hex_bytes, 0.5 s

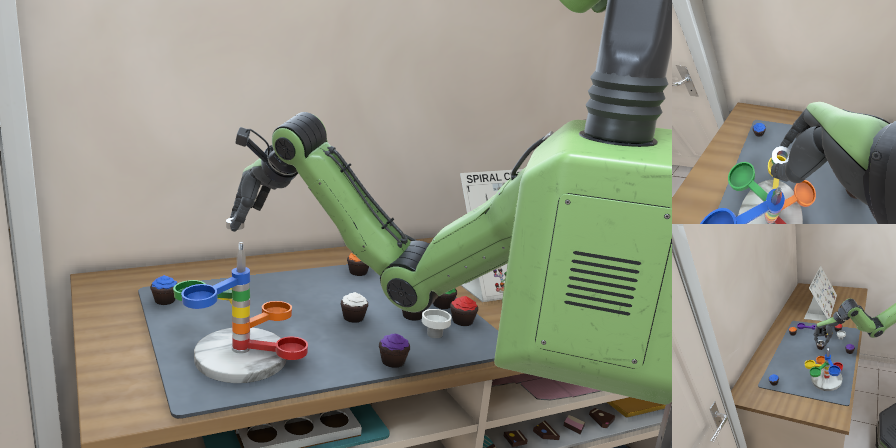R -159 402 1132, -42 91 -7, -17 -1 99, 17, tips 15 23 124, 15 66 125, 7 45 65, -10 42 57. Base. Camera 671, 2 34 94, 100 -5 0

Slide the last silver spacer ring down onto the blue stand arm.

7886697FB8407FA79FFCF7F57ED80A8048017F68007FF7E2800800800800800800
